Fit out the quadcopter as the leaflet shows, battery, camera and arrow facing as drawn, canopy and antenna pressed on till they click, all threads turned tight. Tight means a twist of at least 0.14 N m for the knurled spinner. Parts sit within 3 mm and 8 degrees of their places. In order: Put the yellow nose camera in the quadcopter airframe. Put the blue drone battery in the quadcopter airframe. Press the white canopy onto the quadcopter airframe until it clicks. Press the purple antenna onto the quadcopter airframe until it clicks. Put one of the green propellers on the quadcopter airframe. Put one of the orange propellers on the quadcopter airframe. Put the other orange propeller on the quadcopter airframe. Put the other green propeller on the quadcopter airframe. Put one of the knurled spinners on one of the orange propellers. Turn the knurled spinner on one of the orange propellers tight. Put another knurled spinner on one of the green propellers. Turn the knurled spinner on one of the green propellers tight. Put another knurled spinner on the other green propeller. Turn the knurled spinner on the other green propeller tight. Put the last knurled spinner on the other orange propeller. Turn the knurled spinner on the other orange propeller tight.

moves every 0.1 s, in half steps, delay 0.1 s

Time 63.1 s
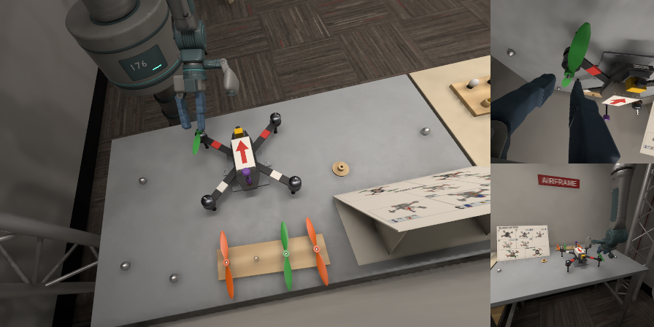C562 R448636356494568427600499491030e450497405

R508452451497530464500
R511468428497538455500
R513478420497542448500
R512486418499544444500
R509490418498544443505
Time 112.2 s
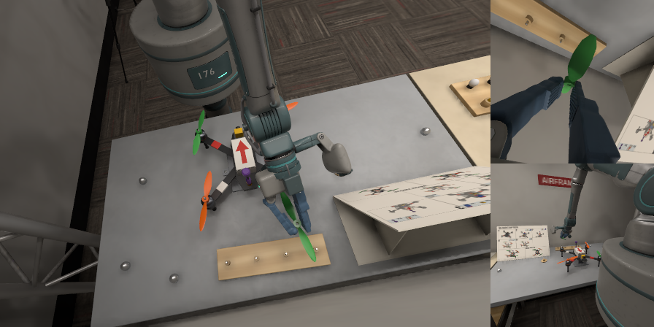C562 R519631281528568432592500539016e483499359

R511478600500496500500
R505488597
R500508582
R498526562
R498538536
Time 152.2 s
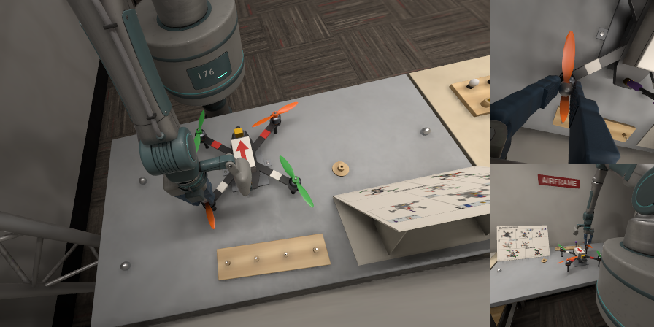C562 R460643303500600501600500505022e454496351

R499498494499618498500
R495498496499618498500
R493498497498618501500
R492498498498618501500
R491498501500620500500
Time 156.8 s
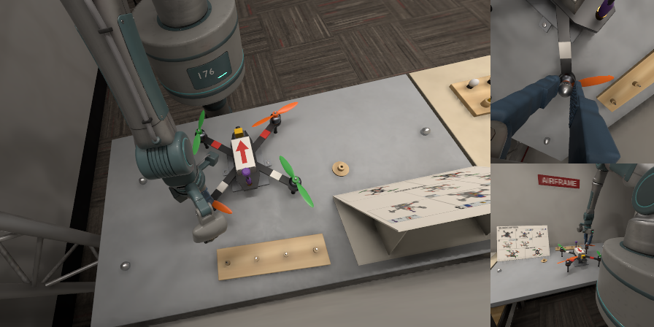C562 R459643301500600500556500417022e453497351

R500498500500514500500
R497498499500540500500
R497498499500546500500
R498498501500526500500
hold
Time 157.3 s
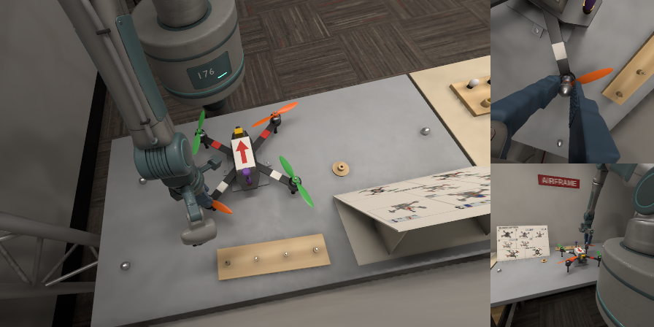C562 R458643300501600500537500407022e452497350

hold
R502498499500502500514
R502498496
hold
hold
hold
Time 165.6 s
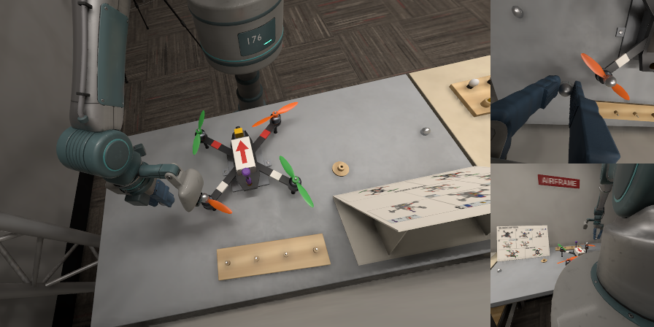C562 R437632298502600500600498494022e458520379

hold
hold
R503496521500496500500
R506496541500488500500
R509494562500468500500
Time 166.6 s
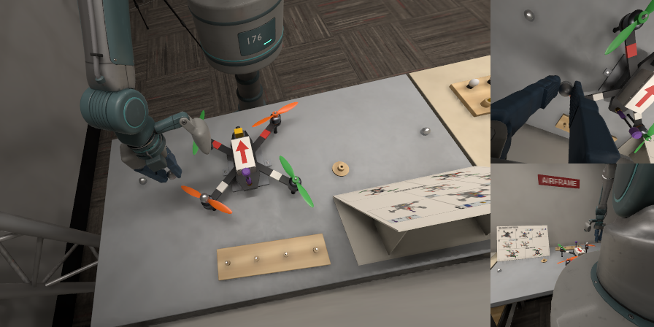C562 R440631319500600500591500542022e459501387

R512492582502432499500
R511490584502432499500
R511490584501430502500
R512492582501430502500
R513494581503430501500
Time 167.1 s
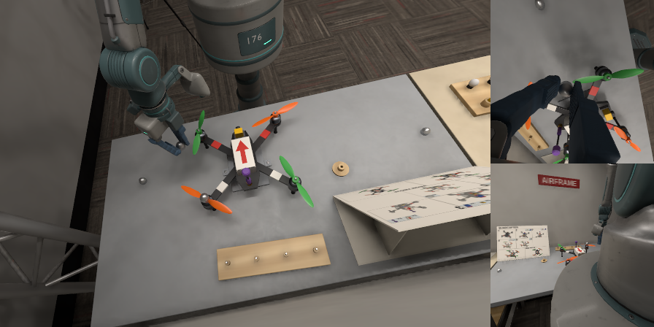C562 R443629341500600500546500589022e460488396

R511498580502432499500
R510512571500440500500
R507526559500452500500
R504536535501468502500
R503538517501484502500
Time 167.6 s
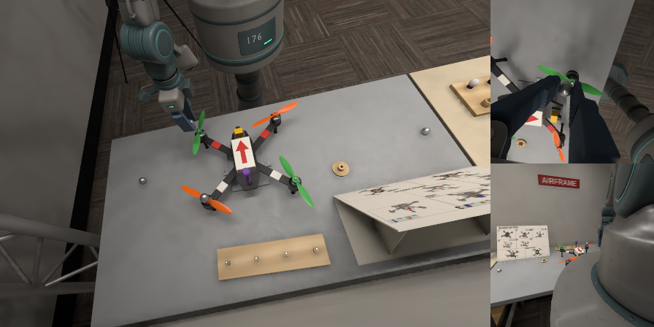C562 R445632360500600499489501599022e459482402

R504528507
R502516503
hold
hold
hold
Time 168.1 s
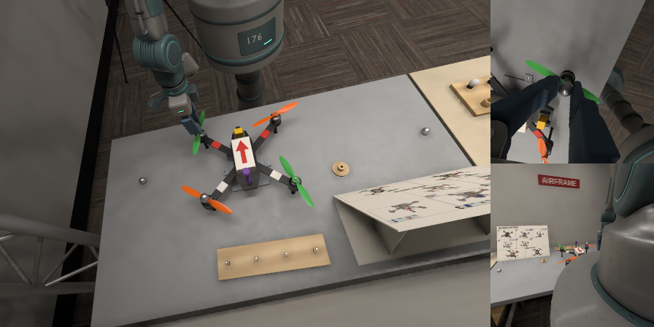C562 R446639362499600500482500598022e458486398

R503500501501500497500
R505504501
R504506502
R502506503
R502508503
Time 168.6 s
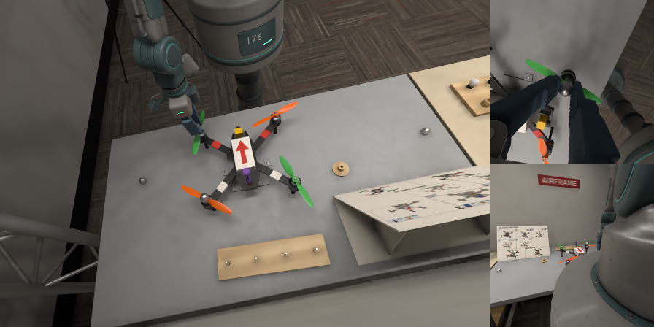C562 R446640362501600501482500598022e458487397

R499508503
R499504503
R501500502
hold
hold
R504500502500530500500
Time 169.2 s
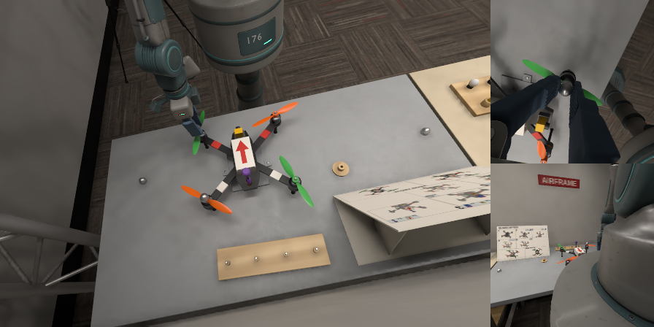C562 R446641362501600500482500598022e458489397

R507500503500562500500
R510500501500588500500
R512500500499606498500
R512500497499616498500
R511500496499618498500
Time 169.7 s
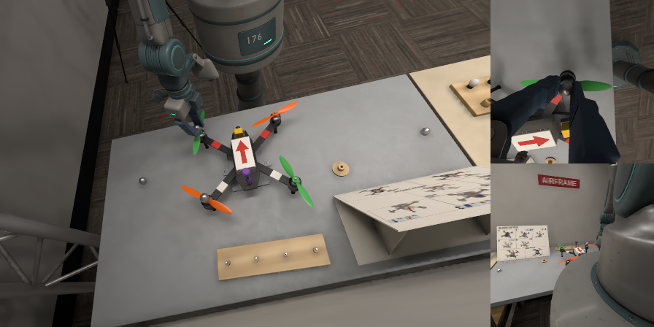C562 R448641362500600500542500591022e459488396

R509498495499616498500
R508498493498616497500
R505498492496616498500
R504498491497616499500
R502498492499616498500
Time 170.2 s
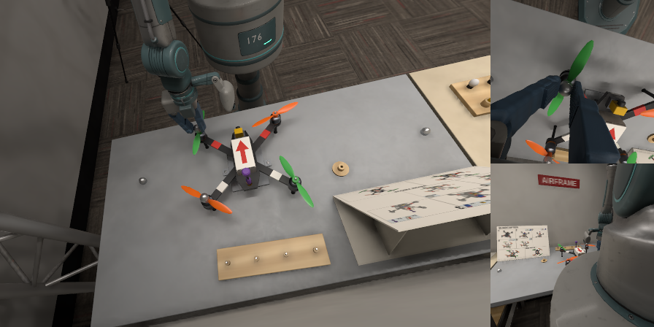C562 R450641360500600500600500503021e460489396

R499498491497616499500
R496498493497616499500
R494498494497616499500
R493498497497616499500
R492498498497616499500
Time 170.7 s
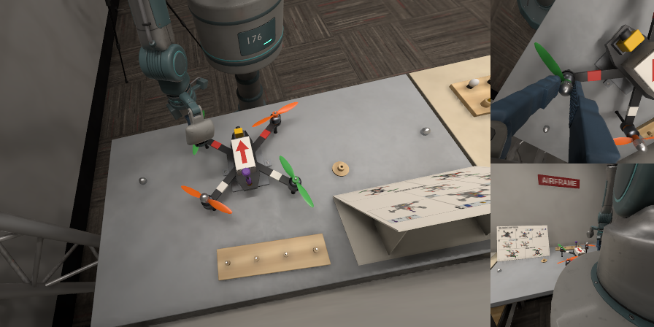C562 R449641357500600500548500412021e460490395

R491498501498616501500
R492498502498616501500
R491498505498616501500
R492498507498616501500
R493498509500614500500
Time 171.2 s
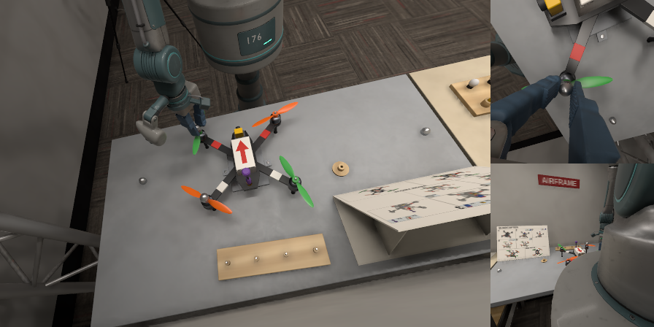C562 R446641357500600500443500418021e458490395

R496498509500612500500
R498498508500596500500
R500500507500574500510
R499500505500542500500
R497500502
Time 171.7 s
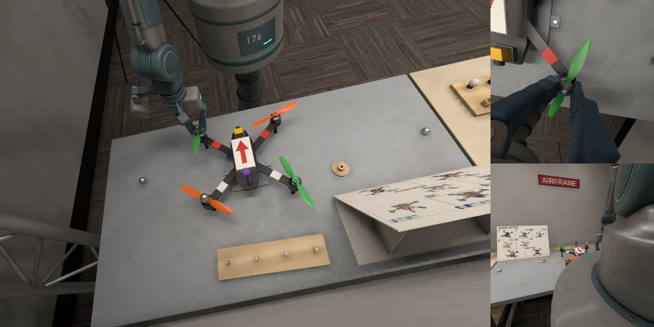C562 R444641359500600501400500497021e457490396

hold
hold
hold
hold
hold
R502500499499462503500
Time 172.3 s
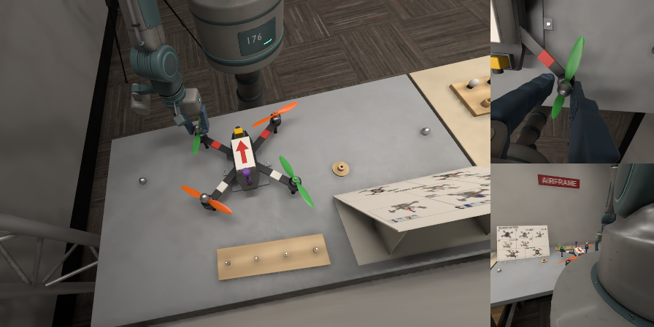C562 R444642359500600501400500503031e457490396

R504500495499420503500
R508500493500396500500
R509498492500386500500
R512498493500382500500
R513498495500382500500
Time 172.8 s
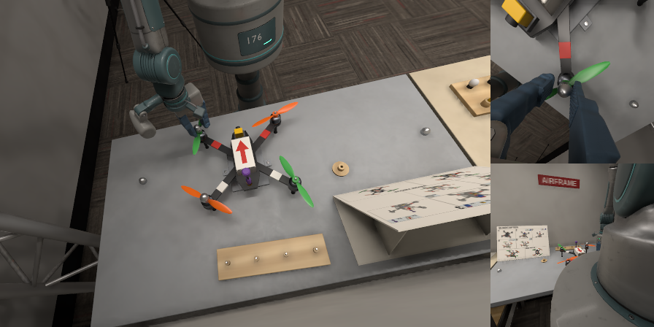C562 R445642357499600500431500428031e458491395

R513498499500382500500
R513496502500382500500
R515496505500382500500
R514498508500382500500
R512498512500382500500
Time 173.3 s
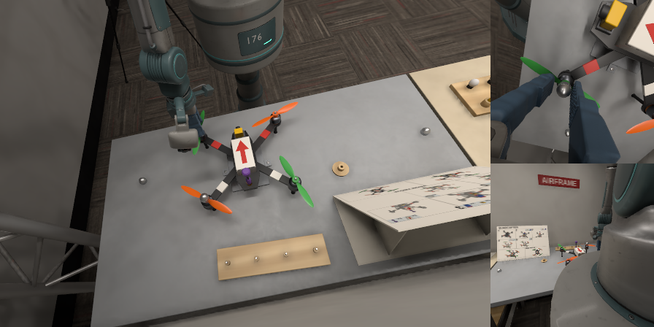C562 R449642356499600500535500406031e460491394

R510498513500382500500
R507496512500382500500
R504496514500382500500
R500498516500382500500
R499498517500382500500
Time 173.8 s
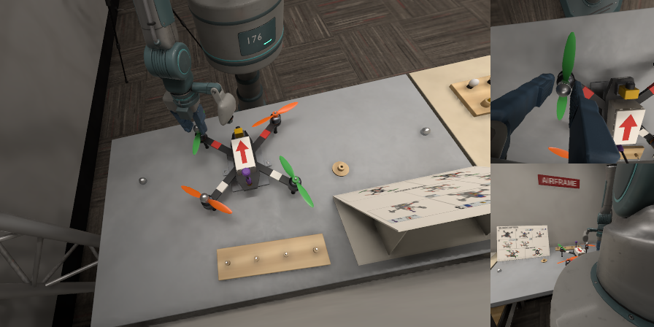C562 R451642359500600499600500491031e461489395

R495498515500382500500
R494498513501382502500
R491498512501382502500
R489496509501382502500
R487496505501382502500
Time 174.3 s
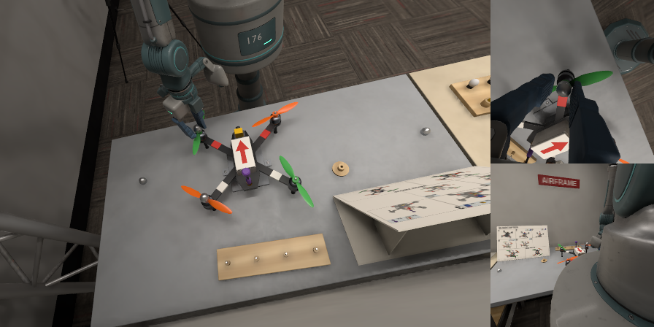C562 R449642362501600500552500586031e459489396

R488498503501382502500
R488498500501382502500
R488498500500382500500
R491498496500390500500
R492496495501408502500
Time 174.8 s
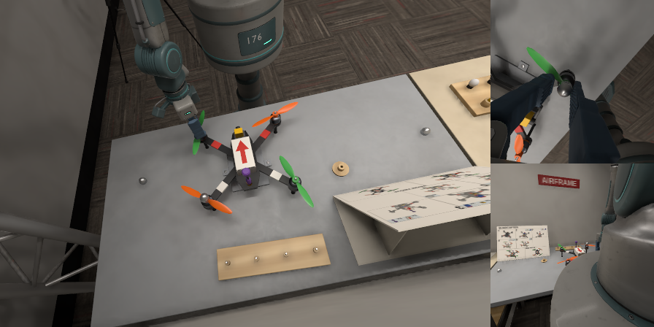C562 R445642362501600501446500584031e457489396

R498496497501446502500
R502498499500482500469
R503498501
hold
hold
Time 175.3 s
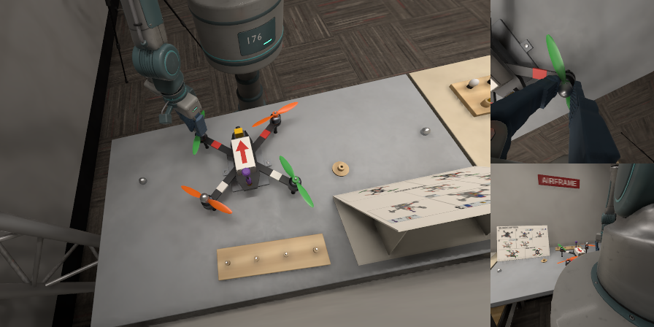C562 R445642361501600501421500561022e457490396

R502498503498508501500
R505498504498540501500
R507498508499576498500
R510498508499602498500
R511498507499614498500
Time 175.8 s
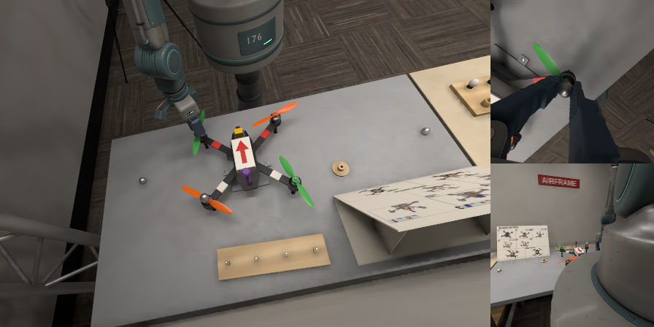C562 R445642362500600501451499587021e457490396

R513498506499616498500
R514498503499618498500
R514498501499618498500
R513498499497618499500
R511498496497618499500
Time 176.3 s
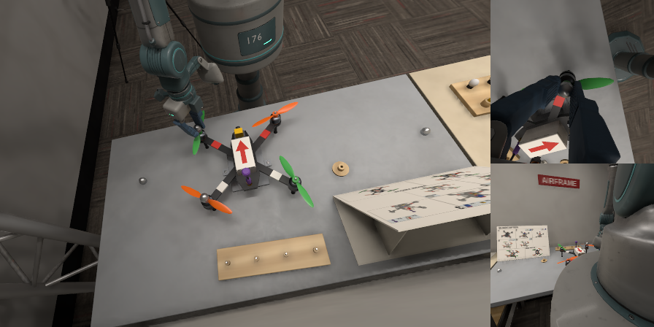C562 R448642362500600501556499583021e459489396

R510498494496618498500
R508498493496618498500
R507496491499620498500
R504496491499618498500
R502496492497618499500
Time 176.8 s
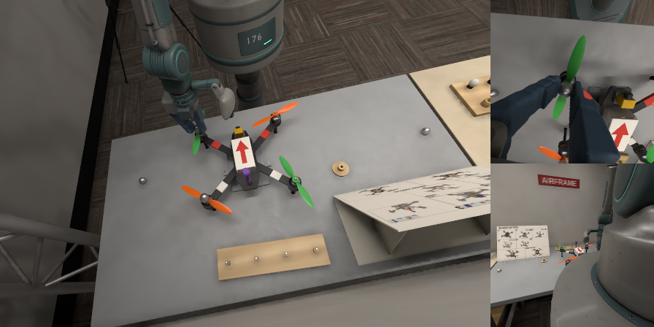C562 R450642359500600500599500485021e460490395

R498496492497618499500
R496496493497618499500
R495496496498620501500
R493496497498620501500
R493496500497618499500
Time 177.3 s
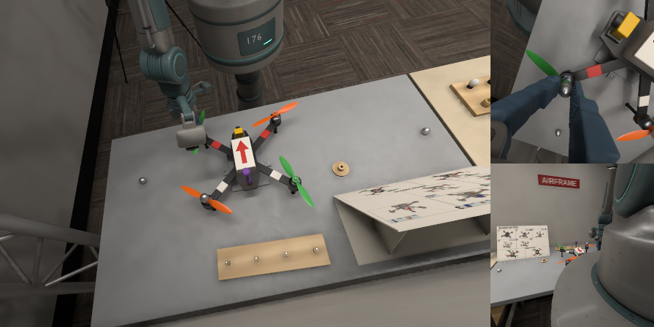C562 R448643357500600500529500404021e460491394

R492496502498618501500
R491496505500618500500
R492496507500620500500
R493496509500620500500
R495496510500616500500
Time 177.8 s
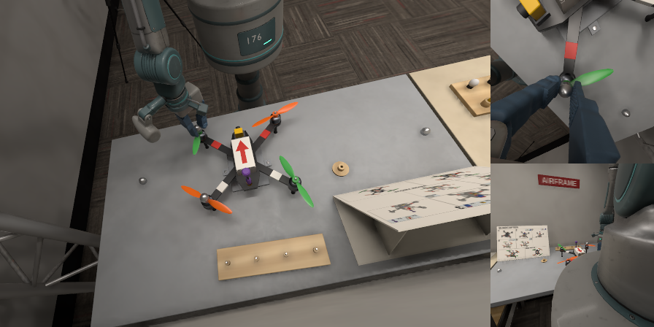C562 R445643357500600500426500432021e458491395

R497496511500608500500
R499496510500594500510
R500496507500556500500
R498496504
R499496503500502500500
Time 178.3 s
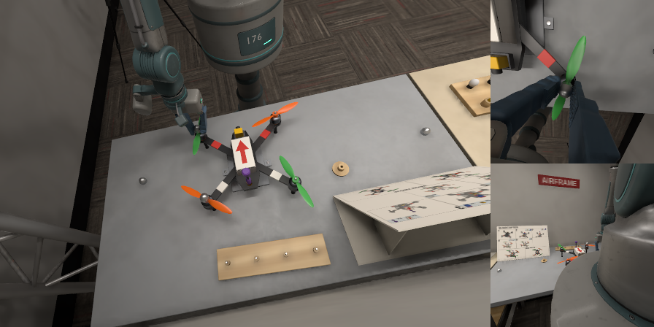C562 R444643359500600501400500503021e457491395

hold
hold
hold
R499496503
hold
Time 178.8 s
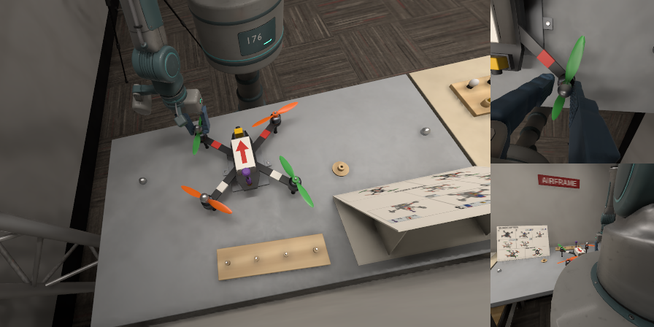C562 R444642359500600501400500503031e457491395

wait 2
R502498499500460500500
R503498493500418500500
R507498491500396500500
R509498492500388500500
R512496493498382501500
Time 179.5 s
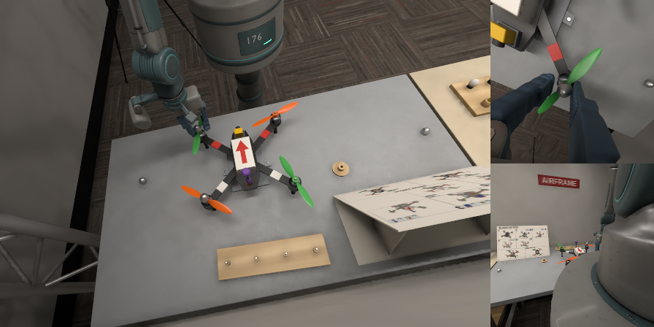C562 R445643358500600501411500454031e457491395

R513496495498382501500
R513496499500382500500
R514498503500382500500
R515498505500382500500
R514498508500382500500
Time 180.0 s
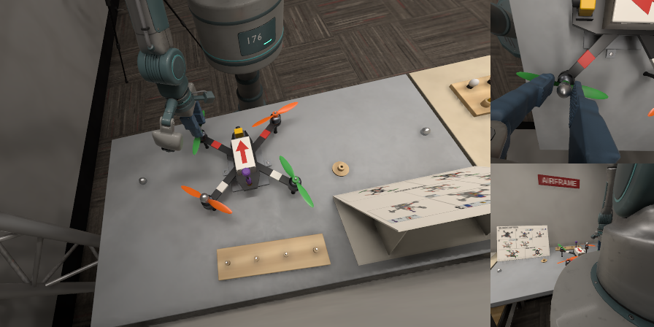C562 R448643356499600500502500400031e460491394

R511498510500382500500
R510498513500382500500
R508496514500382500500
R505496516500382500500
R500498516500382500500
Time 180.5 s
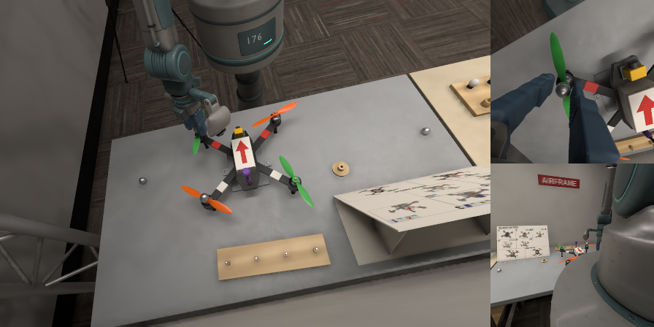C562 R451643358500600499591500459031e461490394

R498498515500382500500
R495498515500382500500
R494498513501382502500
R491498512501382502500
R489496509501382502500
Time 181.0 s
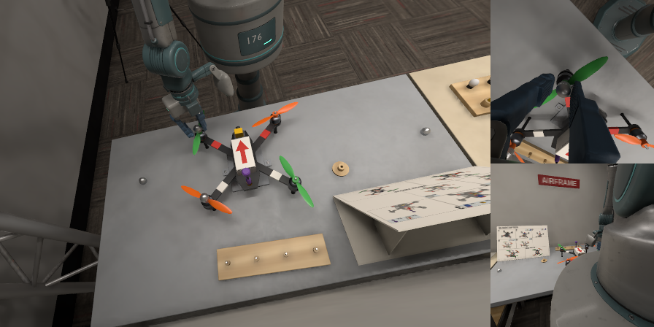C562 R450643362501600499577500564031e459489395

R487496505501382502500
R488498503500382500500
R488498500500382500500
R487498498501382502500
R491496496501392502500
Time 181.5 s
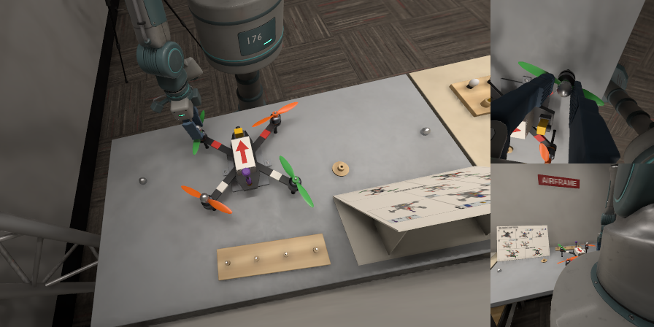C562 R446643362501600500476500597031e457490396

R492496495498408501500
R498498497498444501500
R502498499501482502469
hold
hold
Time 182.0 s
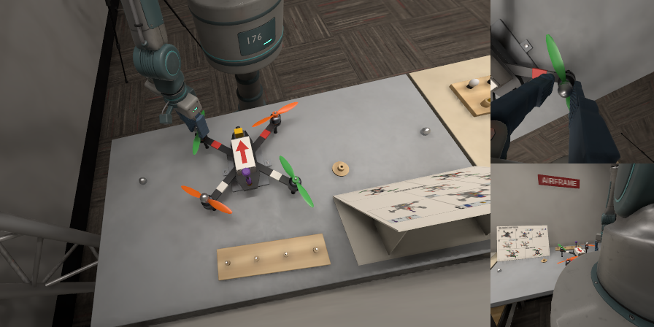C562 R445643361500600501421500561031e457490396

hold
R504498502497506499500
R505498504497540499500
R507498508499578498500
R510498508499602498500
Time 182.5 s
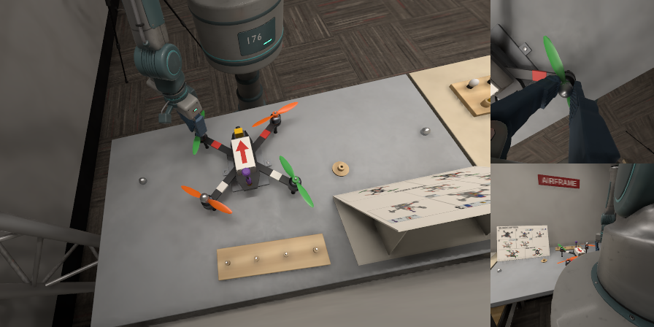C562 R445643361500600501430500571022e457490396

R511498507499614498500
R513498506499618498500
R514498503499618498500
R514498501499618498500
R513498499498618497500
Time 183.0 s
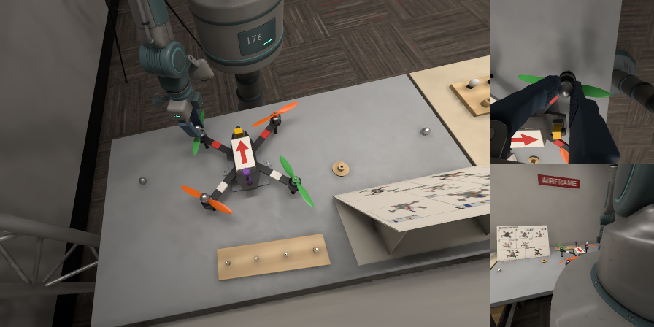C562 R448643362500600500526500596022e458490396

R511498496498618497500
R510498494499618498500
R508498493499618498500
R506496494499618498500
R503496493499618498500
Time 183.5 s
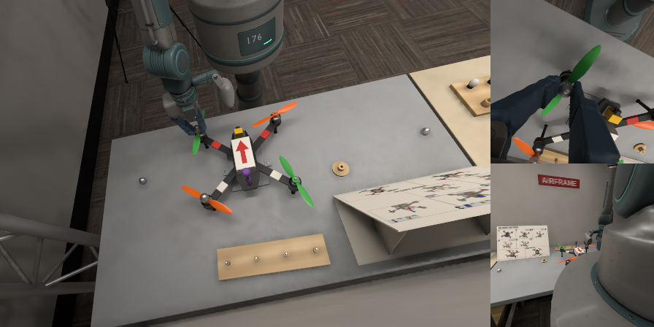C562 R450643360500600500598500518021e460490395

R500496493497618499500
R499496494498618501500
R497496495500618500500
R495496496499618498500
R495496499498618501500
